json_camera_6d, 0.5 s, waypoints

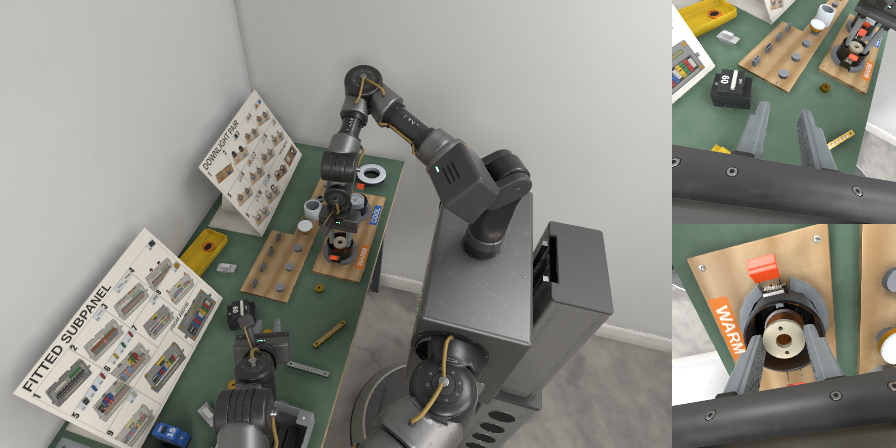R 12 49 1254, 2 67 74, -96 -19 20, 41. L -154 230 955, -5 -26 96, 100 -6 3, 30. Base. Camera 1024, -2 -66 -75
{"right": {"position": [0.012, 0.049, 1.254], "rotation": [-0.272, 0.720, -0.639, -0.962, -0.189, 0.198], "gripper": 0.041}, "left": {"position": [-0.154, 0.230, 0.955], "rotation": [-0.053, -0.963, -0.264, 0.998, -0.063, 0.030], "gripper": 0.030}, "base": [0.000, 0.000, 0.000]}

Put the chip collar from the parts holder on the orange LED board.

{"right": {"position": [0.013, 0.060, 1.266], "rotation": [-0.272, 0.719, -0.639, -0.962, -0.190, 0.196], "gripper": 0.039}, "left": {"position": [-0.155, 0.231, 0.954], "rotation": [-0.061, -0.962, -0.265, 0.997, -0.072, 0.031], "gripper": 0.030}, "base": [0.000, 0.000, 0.000]}
